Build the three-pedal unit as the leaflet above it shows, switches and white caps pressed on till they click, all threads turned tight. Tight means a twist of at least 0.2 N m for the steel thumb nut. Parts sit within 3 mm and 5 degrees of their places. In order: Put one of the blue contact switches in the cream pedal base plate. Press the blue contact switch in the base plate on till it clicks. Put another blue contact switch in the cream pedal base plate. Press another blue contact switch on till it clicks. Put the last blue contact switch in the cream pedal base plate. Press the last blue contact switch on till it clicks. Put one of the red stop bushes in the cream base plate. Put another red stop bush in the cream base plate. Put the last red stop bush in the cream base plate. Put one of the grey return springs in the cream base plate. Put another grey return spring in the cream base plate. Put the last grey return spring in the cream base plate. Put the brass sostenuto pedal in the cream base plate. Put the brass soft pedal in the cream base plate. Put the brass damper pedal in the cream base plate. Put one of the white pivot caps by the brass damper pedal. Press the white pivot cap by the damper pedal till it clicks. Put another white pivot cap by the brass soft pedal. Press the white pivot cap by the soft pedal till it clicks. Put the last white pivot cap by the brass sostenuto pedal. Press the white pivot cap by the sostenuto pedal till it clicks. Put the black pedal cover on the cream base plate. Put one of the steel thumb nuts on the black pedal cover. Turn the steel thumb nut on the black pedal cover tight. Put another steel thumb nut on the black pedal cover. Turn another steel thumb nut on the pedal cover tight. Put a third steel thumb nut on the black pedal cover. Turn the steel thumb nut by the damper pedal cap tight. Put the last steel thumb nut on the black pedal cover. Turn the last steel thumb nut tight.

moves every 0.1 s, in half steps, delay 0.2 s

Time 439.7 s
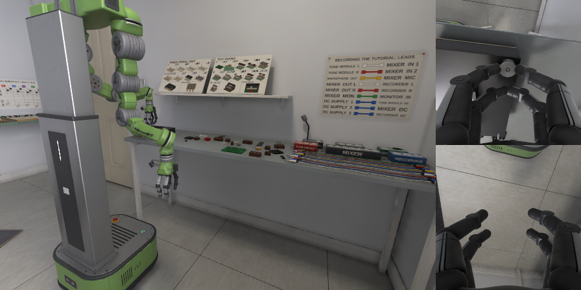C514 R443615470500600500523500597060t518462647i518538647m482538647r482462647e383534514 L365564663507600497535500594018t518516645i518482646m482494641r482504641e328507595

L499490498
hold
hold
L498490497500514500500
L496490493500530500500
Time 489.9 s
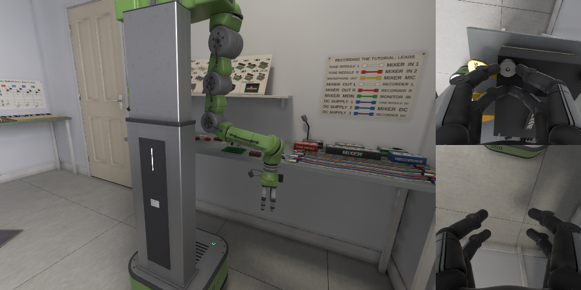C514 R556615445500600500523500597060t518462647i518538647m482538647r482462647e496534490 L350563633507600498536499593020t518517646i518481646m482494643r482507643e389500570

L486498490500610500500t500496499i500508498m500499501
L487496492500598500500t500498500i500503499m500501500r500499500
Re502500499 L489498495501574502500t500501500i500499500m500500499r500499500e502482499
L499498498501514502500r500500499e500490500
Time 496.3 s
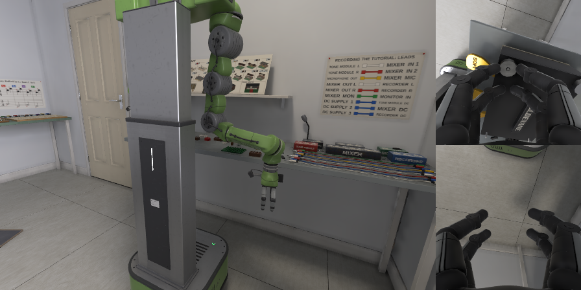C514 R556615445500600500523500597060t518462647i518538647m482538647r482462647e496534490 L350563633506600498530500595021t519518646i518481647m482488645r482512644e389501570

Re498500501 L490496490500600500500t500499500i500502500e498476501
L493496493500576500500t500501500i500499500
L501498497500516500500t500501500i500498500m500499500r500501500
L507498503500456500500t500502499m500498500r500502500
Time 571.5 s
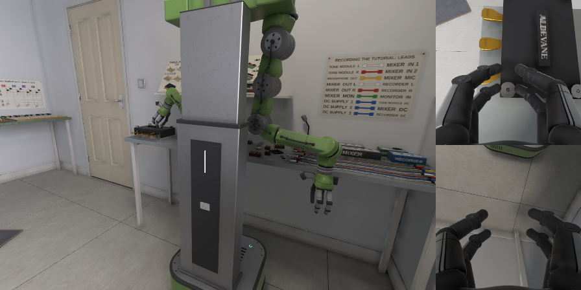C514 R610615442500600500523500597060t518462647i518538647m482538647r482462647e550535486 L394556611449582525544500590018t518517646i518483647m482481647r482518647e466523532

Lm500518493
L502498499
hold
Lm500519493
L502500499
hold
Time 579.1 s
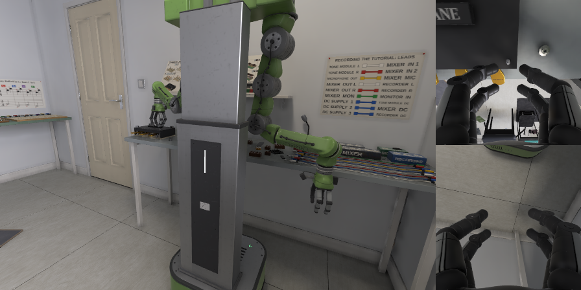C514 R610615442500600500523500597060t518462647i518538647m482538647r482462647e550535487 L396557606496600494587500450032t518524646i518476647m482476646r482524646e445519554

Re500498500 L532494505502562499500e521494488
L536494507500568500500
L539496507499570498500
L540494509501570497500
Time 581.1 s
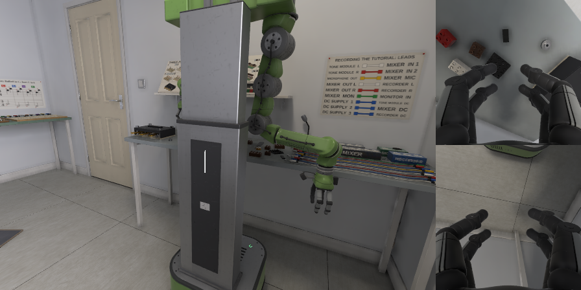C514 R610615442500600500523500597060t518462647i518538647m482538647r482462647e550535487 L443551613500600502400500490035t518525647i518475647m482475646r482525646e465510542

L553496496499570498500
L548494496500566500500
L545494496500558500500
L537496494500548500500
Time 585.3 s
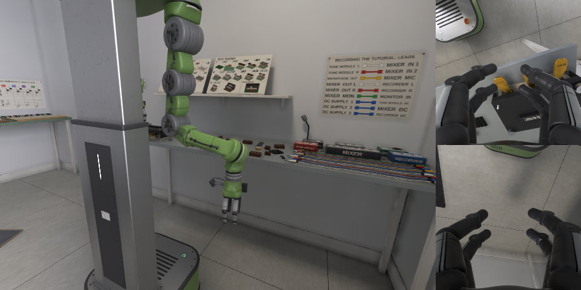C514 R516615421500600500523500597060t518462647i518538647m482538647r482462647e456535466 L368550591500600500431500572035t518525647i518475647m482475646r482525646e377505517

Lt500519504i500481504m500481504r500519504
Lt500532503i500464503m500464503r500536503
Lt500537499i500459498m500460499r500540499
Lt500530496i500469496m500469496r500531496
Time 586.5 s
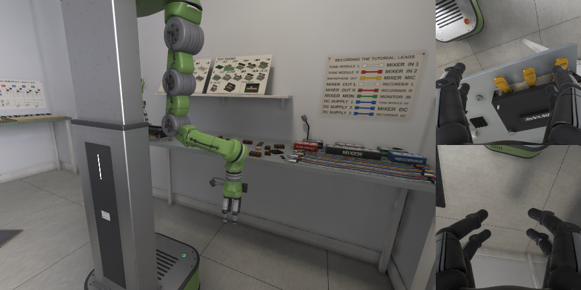C514 R516615421500600500523500597060t518462647i518538647m482538647r482462647e456535466 L369550591500600500431500573126t518574647i518427647m482427647r482574647e377505517

L517504508500546500500t500493499i500510499m500510499r500490499
L522504511500556500500t500495500i500510500m500511500r500489500
L526504514500562500500t500495500i500512500m500512500r500488500e505500511
L529502514500566500500t500495500i500512500m500512500r500488500e505500511
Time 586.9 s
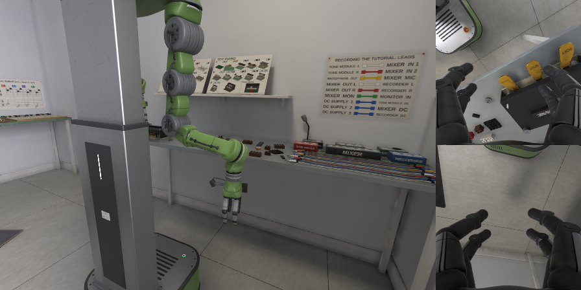C514 R516615421500600500523500597060t518462647i518538647m482538647r482462647e456535466 L371550592500600500451500587104t518559646i518440647m482440647r482560647e378504517

L531504513500568500500t500493500i500511498m500512496r500488496e507498510
L532504512501568502500t500493500i500512492m500512491r500488491
L533504514501566502500t500492500i500512487m500513485r500487485
L533504514500566500500t500491497i500512487m500511488r500489488e508502512
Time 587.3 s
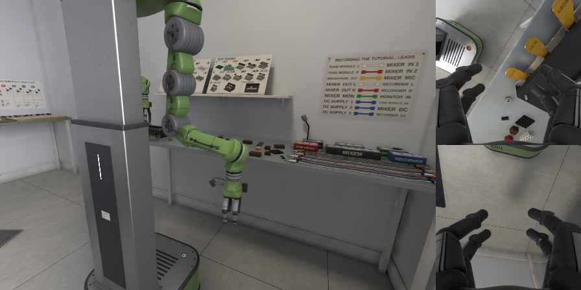C514 R517615422500600500523500597060t518462647i518538647m482538647r482462647e456535466 L377551596499600500497500600083t518553646i518454646m482455646r482545646e379504520

L535504512502566499500t500491493i500511491m500511493r500490493e508504512
L537504511502568499500t500491490i500505496m500503498r500497498e508498509
L538502513502568499500t500488487m500503499r500497499e510494510
L539504512500568500500t500489490i500503499m500502499r500497499
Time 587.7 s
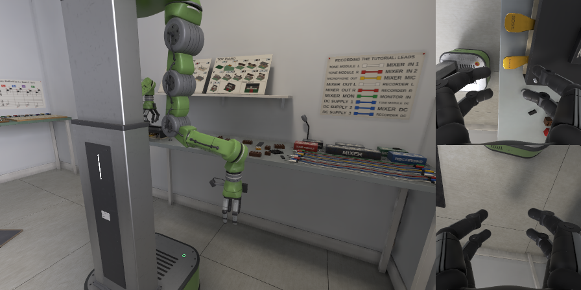C514 R517615421500600500523500597060t518462647i518538647m482538647r482462647e456536466 L385553598499600500546500589056t518541644i518469632m482470632r482530632e381504523

L540504509501566502500t500491495
L540504509503566501500t500500503i500505499m500504499r500496499
L540504509502568499500t500498502i500513495m500513495r500487495
L542502508502568499500t500502498i500500501m500501500r500500501
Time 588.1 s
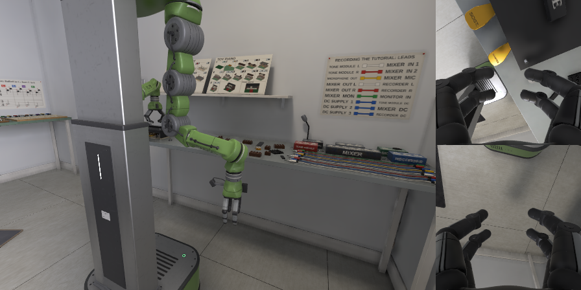C514 R517615422500600500523500597060t518462647i518538647m482538647r482462647e456535466 L394553601498600501583501555038t518528631i518473630m482473630r482526631e383502525

Re500498500 L542504505502566499500t500495497i500499501m500499501r500501501e510504508
L541504504502566499500t500498498i500494502m500494502r500507502e512506507
L542504501502568499500m500496501
L542504501502568499500
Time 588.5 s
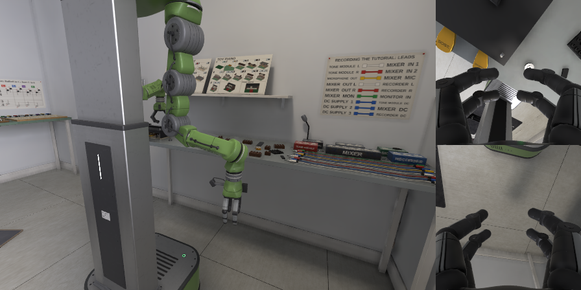C514 R517615422500600500523500597060t518462647i518538647m482538647r482462647e456535466 L403555603499600502600501508034t518527631i518478630m482478629r482522630e385501527

L540504499500568500500
L540506499500566500500
L538510499501562497500
L532520498501558497500
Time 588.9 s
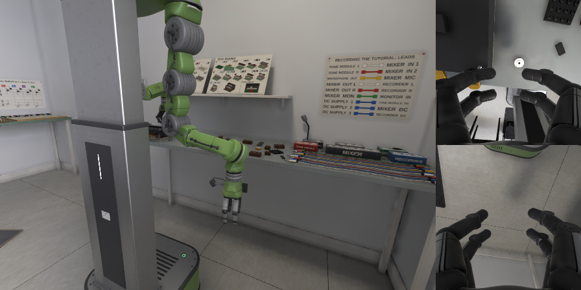C514 R517615422500600500523500597060t518462647i518538647m482538647r482462647e456535466 L412556603500600503591501458034t518525630i518475630m482475630r482526630e388500529

L525538498501544497500
L517552496502530499500
L507558496502514499500
L502556499
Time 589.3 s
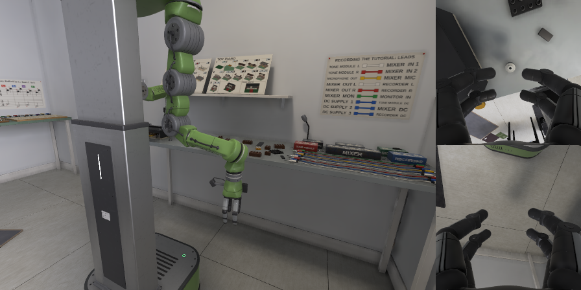C514 R517615422500600500523500597060t518462647i518538647m482538647r482462647e456535466 L419561603502600502566500425034t518525630i518475630m482474630r482526630e390501530

L497548499
L497540499
L499528498
L499518498
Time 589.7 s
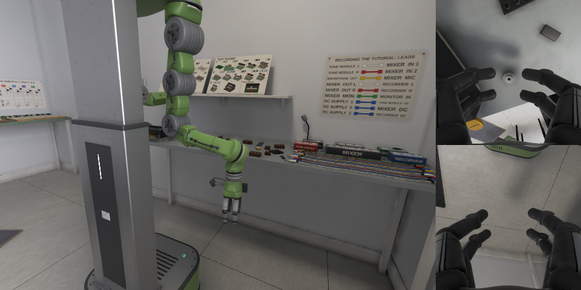C514 R517615422500600500523500597060t518462647i518538647m482538647r482462647e456535466 L420573603502600502561500421034t518525630i518475630m482474630r482526630e391505530

L499508498
L499502498
hold
hold
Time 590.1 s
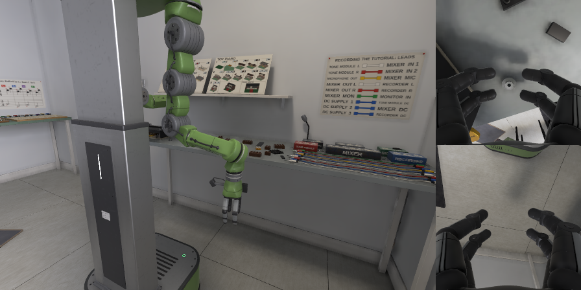C514 R517615422500600500523500597060t518462647i518538647m482538647r482462647e456535466 L420578603503600502561500421034t518525630i518475630m482474630r482526630e391507530

hold
hold
L496498498
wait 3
L501510497
L501520497500502500500
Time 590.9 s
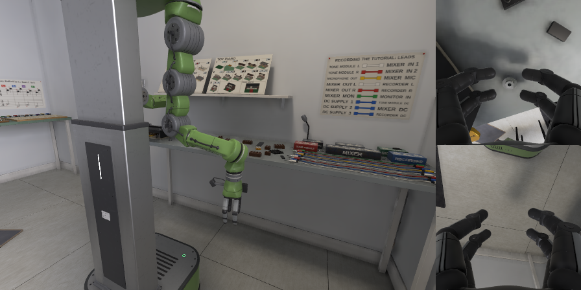C514 R517615422500600500523500597060t518462647i518538647m482538647r482462647e456535466 L420577603503600502561500421034t518525630i518475630m482474630r482526630e391507530

L501526497
L501530497
L501526497500500500500
L501518497
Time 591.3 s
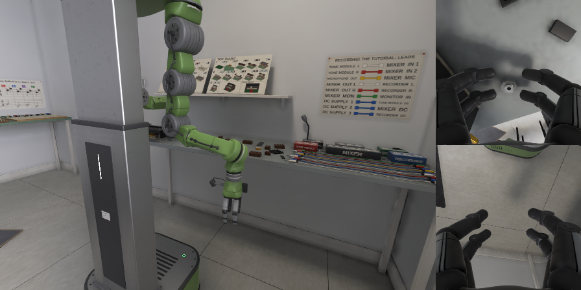C514 R517615422500600500523500597060t518462647i518538647m482538647r482462647e456535466 L420581603503600502561500421034t518525630i518475630m482474630r482526630e391509530

hold
L499502498
Lm500500501r500500501
hold
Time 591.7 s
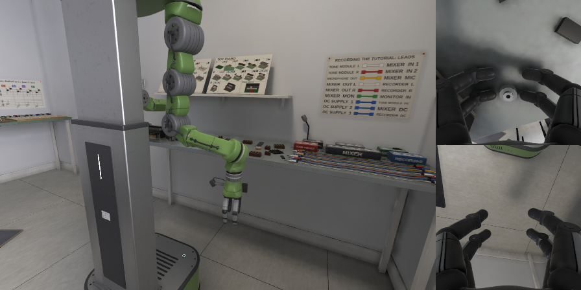C514 R517615422500600500523500597060t518462647i518538647m482538647r482462647e456535466 L421585603503600502561500421034t518525630i518475630m482474630r482526630e391510531

Lt500496500i500502500m500502501r500498501
Lt500493500i500508500m500508500r500492500
Lt500498500i500502500m500502500r500497500
Lt500498499i500504499m500504499r500496499
Lt500495497i500509496m500509496r500492496
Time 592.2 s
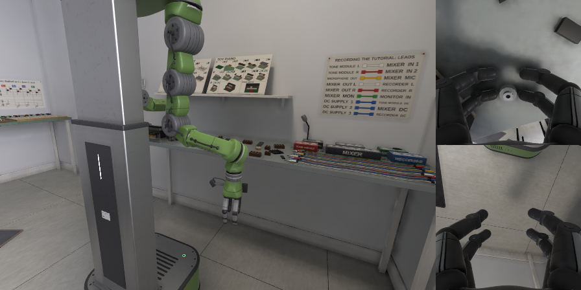C514 R517615421500600500523500597060t518462647i518538647m482538647r482462647e456535466 L421585603502600502561500421026t518521630i518479630m482478630r482522630e391510531

Lt500490496i500514493m500514494r500486494
Lt500492496i500512494m500513494r500487494
Lt500494498i500509497m500513495r500487495
Li500504500
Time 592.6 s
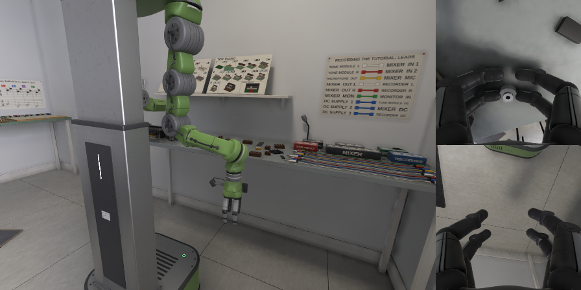C514 R517615422500600500523500597060t518462647i518538647m482538647r482462647e456535466 L421586603503600502561500421009t518514627i518489626m482482628r482518628e391510531

Lm500513494r500487494
hold
Li500499500m500513494r500487494
Lt500505505i500491506m500503502r500497502
Lm500504502r500496502
Lr500495502
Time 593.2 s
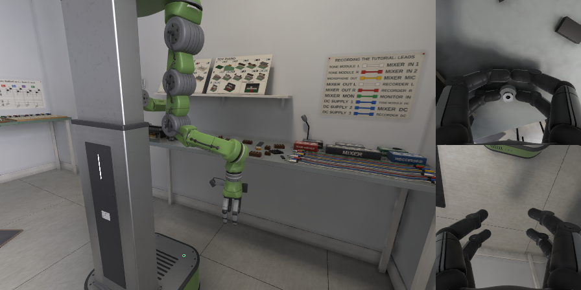C514 R517615422500600500523500597060t518462647i518538647m482538647r482462647e456535466 L421585603503600502561500421000t518510626i518494624m482482629r482518629e391510531

Lm500505501
L499502498m500506500r500494500
L499496498m500507499r500493499
L499488498m500507498
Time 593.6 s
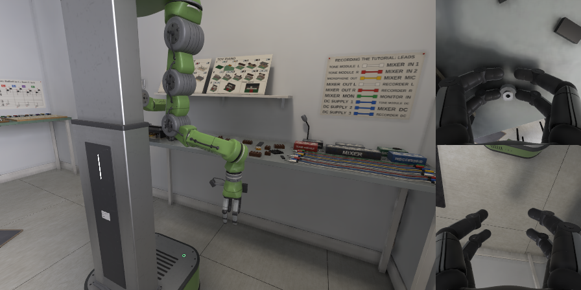C514 R517615421500600500523500597060t518462647i518538647m482538647r482462647e456535466 L421585603502600502561500421013t518515631i518486630m482482632r482518632e391510531

L499478498m500508497r500492497
L499468498i500499500m500508496
L499470498m500509495r500491495
L499476498
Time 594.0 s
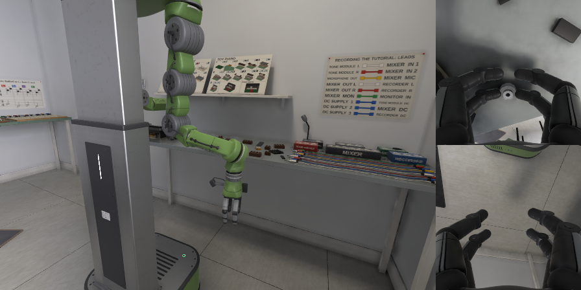C514 R517615422500600500523500597060t518462647i518538647m482538647r482462647e456535466 L421582603503600502561500421013t518515631i518486630m482482633r482518633e391509530

Lm500510495r500490495
L500494500m500510494r500490494
Lm500511494r500489494
L499498498m500511494
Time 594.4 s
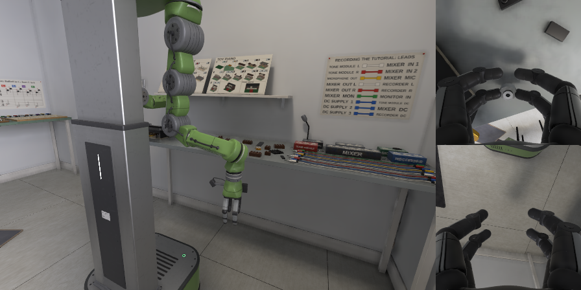C514 R517615421500600500523500597060t518462647i518538647m482538647r482462647e456535466 L421578602503600502561500421014t518515631i518485630m482482632r482518633e391508530

Lr500488494
L499498498502498499500m500512493r500488493
L499496498502494496500
L499494496507486493500m500513493r500487493
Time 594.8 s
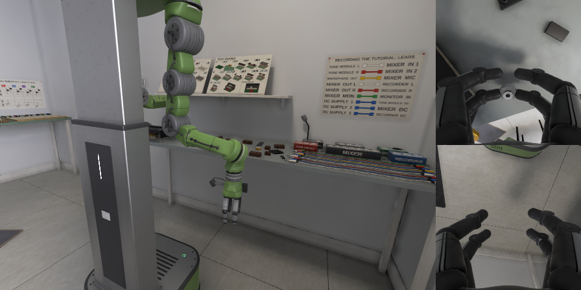C514 R517615422500600500523500597060t518462647i518538647m482538647r482462647e456535466 L421578602503600502561500421014t518515631i518485630m482482632r482518632e391507530

L502494492511476488500r500487493
L502492489516468484500m500514493
L501490487521462481500r500486493
L503490486525460480500m500515492r500486492
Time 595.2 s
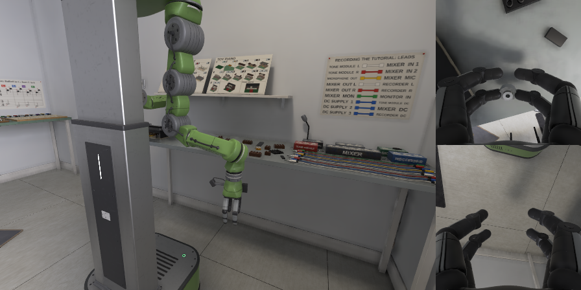C514 R517615422500600500523500597060t518462647i518538647m482538647r482462647e456535466 L421577602508599507569500427014t518515631i518485630m482482631r482518631e389509526

L503490486528460484500r500485492
L502490484527458486500m500516492
L502492484528458488500
L502492484529458490500m500517491r500484491
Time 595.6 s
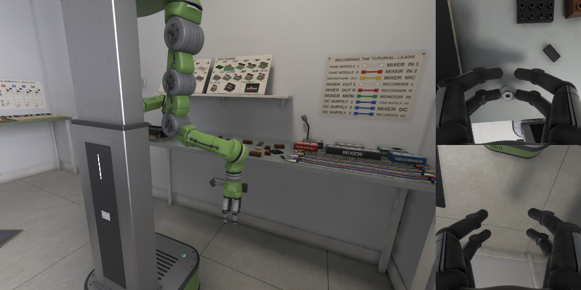C514 R517615421500600500523500597060t518462647i518538647m482538647r482462647e456535466 L422575600515595528587500450014t518515631i518485630m482482631r482518631e384514511

L503490483530460491500
L503490483532460493500r500483491
L505494482534460496500m500518490
L505496479538464499500
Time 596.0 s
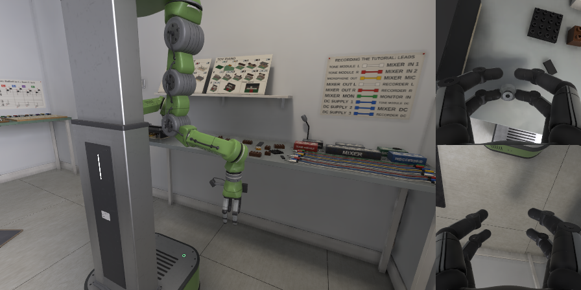C514 R517615421500600500523500597060t518462647i518538647m482538647r482462647e456535466 L422572598510585551598501479014t518515631i518485630m482482631r482518631e378518498

L505498479542472501500m500519490r500482491
L506502481544480501500r500482490
L508506480550488502500m500520489
L507510478552494506500r500481490
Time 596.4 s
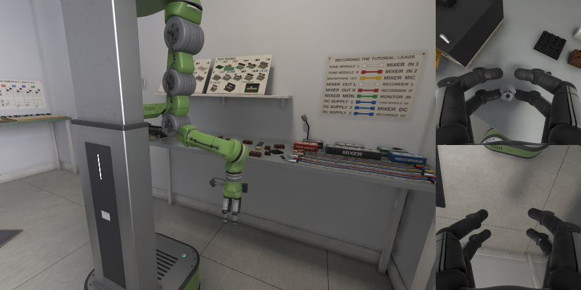C514 R517615421500600500523500597060t518462647i518538647m482538647r482462647e456535466 L423571594496568573600501505014t518515631i518485630m482482631r482518631e372520493

L508510480552498506500
L508512480549500505500r500480489
L508512480549500505500m500521488
L508512483542500505500
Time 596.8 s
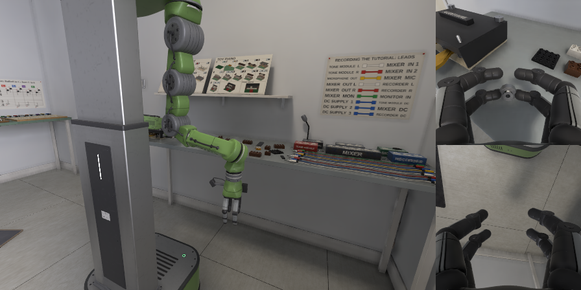C514 R517615421500600500523500597060t518462647i518538647m482538647r482462647e456535466 L425571590490537592599501511014t518515631i518485630m482482631r482518631e369525494

L507514488531500503500r500479489
L503516493518500502500m500522487r500479488
L501516497508500502500r500478488
L499514498
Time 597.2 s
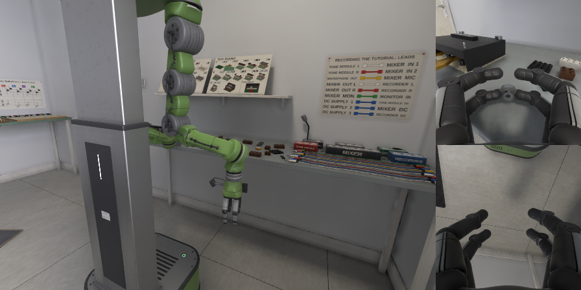C514 R517615421500600500523500597060t518462647i518538647m482538647r482462647e456535466 L427573587490507599599500510014t518515631i518485630m482483631r482518631e373530497

L497510499
L498506501t500506499i500494500m500516488r500484489
Lt500511500i500489500m500511490r500489490
Lm500509490r500491490
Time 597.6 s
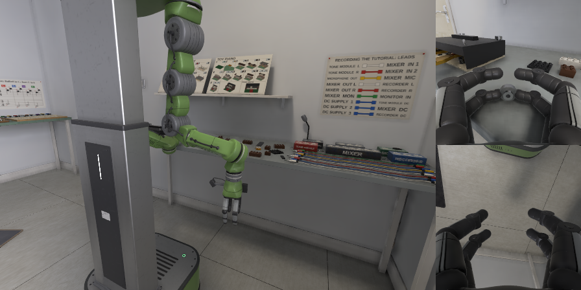C514 R517615421500600500523500597060t518462647i518538647m482538647r482462647e456535466 L427576586490503599599500510014t518515631i518485630m482483631r482518631e375531498

Lm500508492r500492492
Lm500507494r500494494
Lm500505496r500495496
Lm500504497r500496498
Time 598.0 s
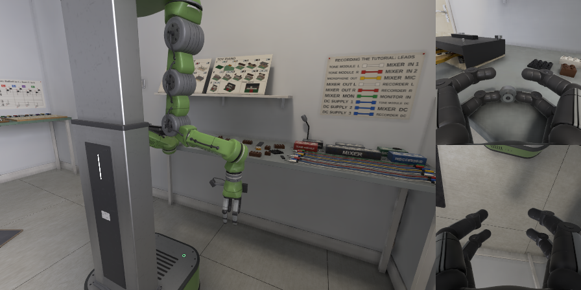C514 R517615421500600500523500597060t518462647i518538647m482538647r482462647e456535466 L427577586489504599599500510035t518526631i518475630m482482627r482518627e375531499

Lm500503499r500497499
Lm500501500r500498501
Lm500500501r500500501
Lm500499502r500501502
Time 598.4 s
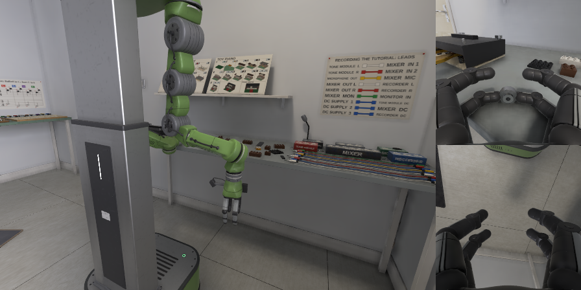C514 R517615421500600500523500597060t518462647i518538647m482538647r482462647e456535466 L427577586489504599599500511036t518526631i518474630m482481626r482519626e375531498

Lm500498502r500502502
Lm500497502r500503502
Lm500496502r500504502
Lm500495502r500505502
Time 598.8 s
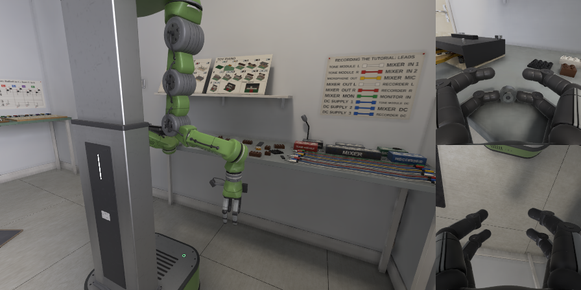C514 R517615421500600500523500597060t518462647i518538647m482538647r482462647e456535466 L427577586489504599599500511036t518526631i518474630m482480628r482520628e375531498

hold
hold
Lr500501500
hold
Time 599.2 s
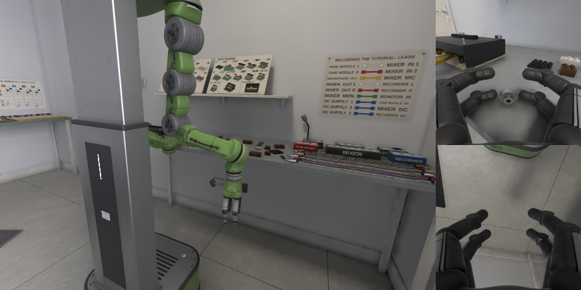C514 R517615421500600500523500597060t518462647i518538647m482538647r482462647e456535466 L427577586489504599599500511036t518526631i518474630m482475630r482525631e375531499

hold
L500494500
L500486500
L500478500497500499500
L498468501493500497500
